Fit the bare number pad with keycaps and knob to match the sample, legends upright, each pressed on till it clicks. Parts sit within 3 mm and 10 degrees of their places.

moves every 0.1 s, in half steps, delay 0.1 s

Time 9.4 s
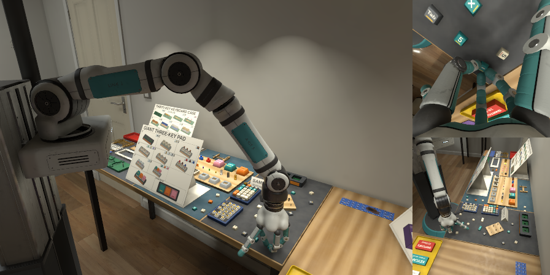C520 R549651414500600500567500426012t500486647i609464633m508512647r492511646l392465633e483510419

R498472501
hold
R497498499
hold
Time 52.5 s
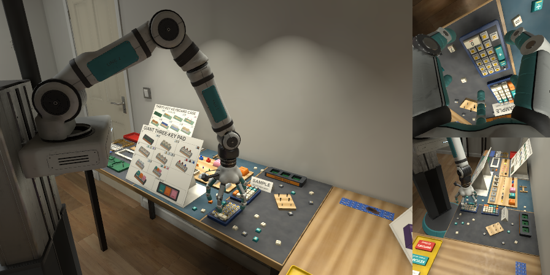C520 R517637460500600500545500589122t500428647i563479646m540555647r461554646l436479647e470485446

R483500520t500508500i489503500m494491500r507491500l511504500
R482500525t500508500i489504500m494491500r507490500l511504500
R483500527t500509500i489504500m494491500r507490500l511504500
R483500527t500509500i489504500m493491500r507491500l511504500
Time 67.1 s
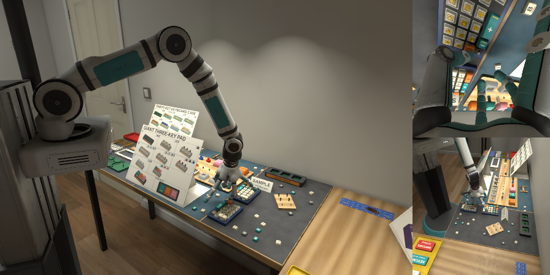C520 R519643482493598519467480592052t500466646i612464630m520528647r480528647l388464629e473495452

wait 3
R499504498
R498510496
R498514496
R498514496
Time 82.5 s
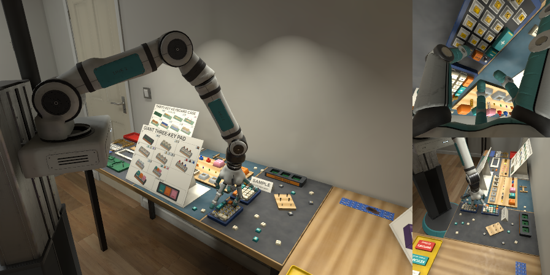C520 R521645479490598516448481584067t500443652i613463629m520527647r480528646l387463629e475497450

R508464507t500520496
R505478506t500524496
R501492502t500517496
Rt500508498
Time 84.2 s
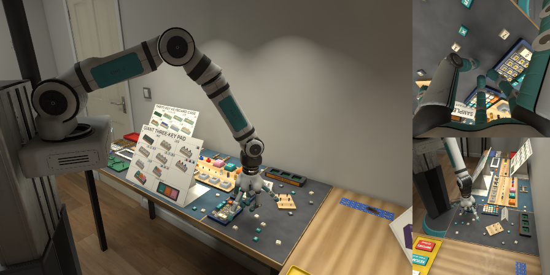C520 R539642447499600500451499587026t500480646i612464629m512517646r487517646l388464630e479499436

R522520448
R513522468
R506522486499502498500
R502512495
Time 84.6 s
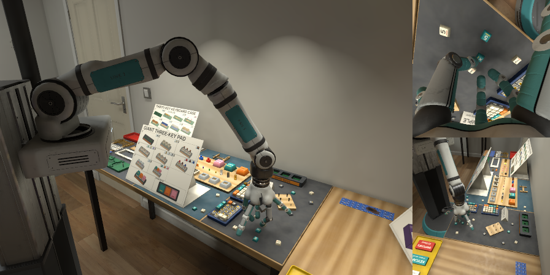C520 R544647438499600501452499588027t500479647i613463629m512517647r487518647l387463629e481505432

R497504499
hold
hold
hold
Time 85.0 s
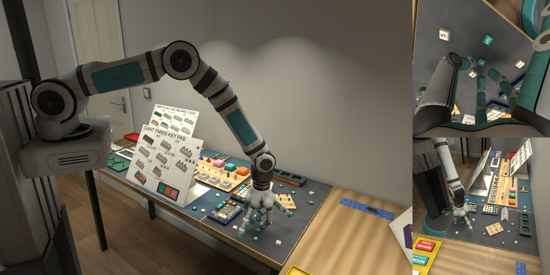C520 R545648438500600500452500588027t500479647i613463629m512517647r487518647l387463629e481505432

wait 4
R502510504
R504520507
R502524504500498500500
R500524500
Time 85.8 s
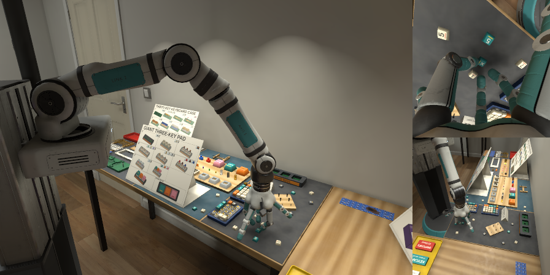C520 R545651439500600500452500588027t500479647i613463629m512517647r487518647l387463629e482509432

R499518498500500500500
R499510498
hold
R497500499
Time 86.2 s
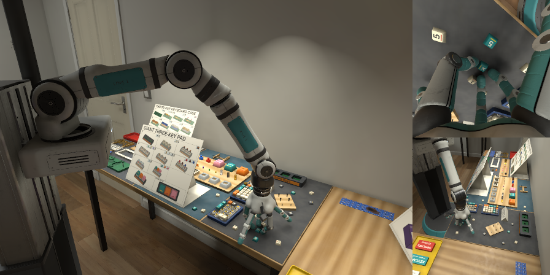C520 R545655438500600500452500588027t500479647i613463629m512517647r487518647l387463629e483512432

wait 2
Rt500503500m498497500r502497500
Rt500505500m497496500r503496500
hold
Rt500505500m497496500r503496500
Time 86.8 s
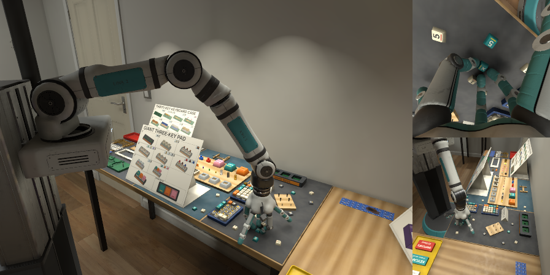C520 R545655439500600500452500588020t500483647i613463629m510514647r489515647l387463629e483512432

Rt500505500m497496500r503496500
Rt500501499i500500501m499499499r501499499l501500501
Rt500501499i498501502m499499499r501499499l502500502
Rt500501499m499498499r501499499l503501503
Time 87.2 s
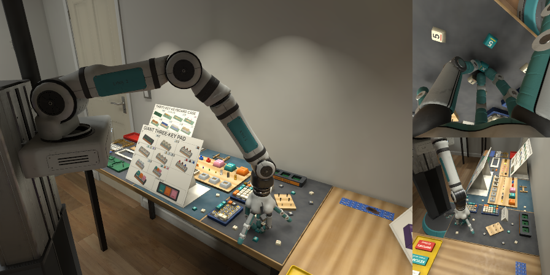C520 R545655439500600500452500588014t500485646i612463629m508512646r491512646l387463629e483512432

Ri497501503
Rl501500501
hold
hold
R499498498
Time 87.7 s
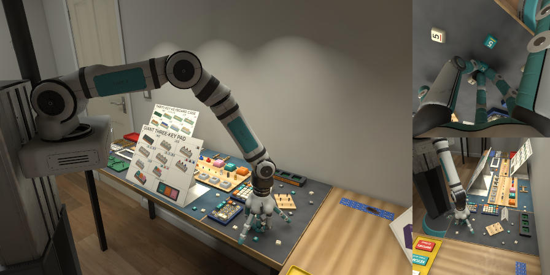C520 R545655439500600500452500588012t500486646i610464632m508512647r492511646l389464631e483512432

R499496498
Rm500498500
R499492498
R497484499
R497476499
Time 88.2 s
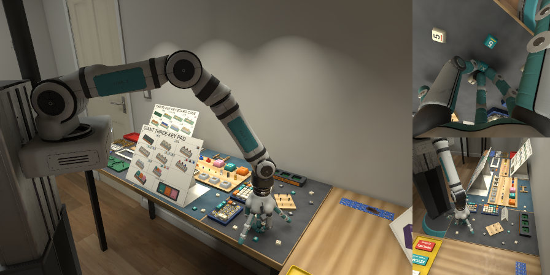C520 R545654438500600500452500588013t500486646i610464632m509512647r492511646l389464631e483510432

R498466501
R500460500
R499472498
hold
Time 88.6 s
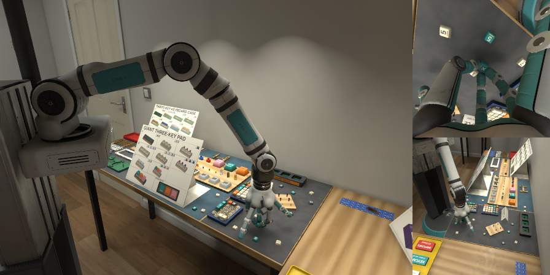C520 R545647439500600500452500588013t500486646i610464632m509512647r492511646l389464631e481505432

Rt500501500m499498499
hold
R497496499
R496488502500504500500
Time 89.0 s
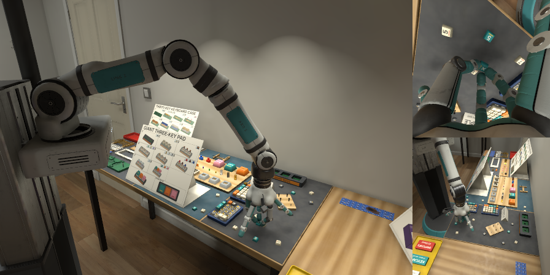C520 R545647438500600500452500588013t500485647i610464632m509512647r492511646l389464631e481505432

R496482505500508500500
R491482509500518500500
R484484517500532500500
R477490530500552500500
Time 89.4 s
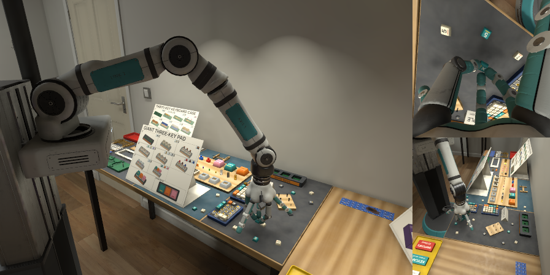C520 R544644440500600500461500592013t500485647i610464632m509512647r492511646l389464631e480501433

R472494537500568500500
R469496544500578500500
R464498548500584500500
R464498548500588500500
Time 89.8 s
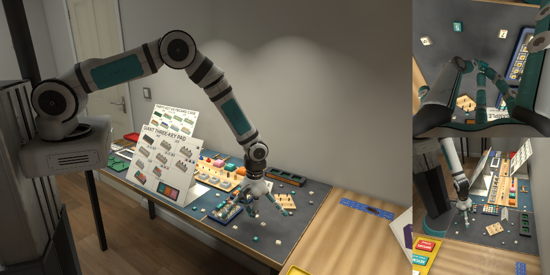C520 R538643449500600500513500599012t500485647i610464632m509512647r492511646l389464631e478498439

R463498546500588500500
R464500544501582502500
R469502539501574502500
R476504531500560500500
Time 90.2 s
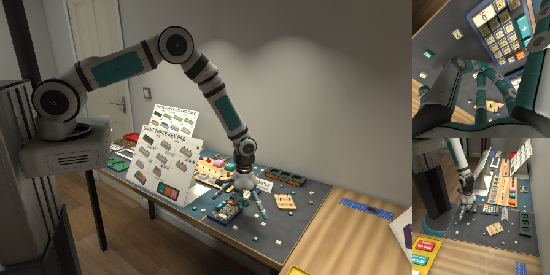C520 R530643459499600500569500572012t500485647i610464632m509512647r492511646l389464631e476495445

R483508523500544500500
R490510512502526499500
R496512505502512499500
R497508499
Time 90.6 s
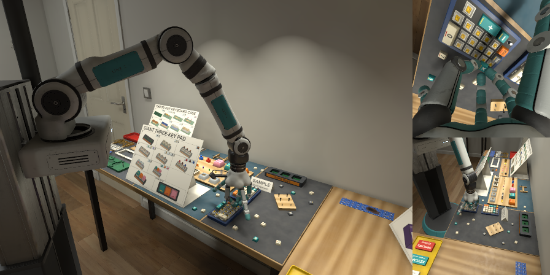C520 R527645464500600500587500550012t500485647i610464632m509512647r492511646l389464631e475496448

hold
R499498498500500500500
hold
hold
R496502497500498500500
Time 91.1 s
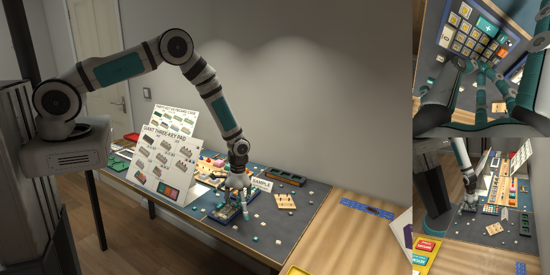C520 R527646464500600500587500549012t500485647i610464632m509512647r492511646l389464631e475497448

R496506497
R499508498500498500500
R499508498
R499506498
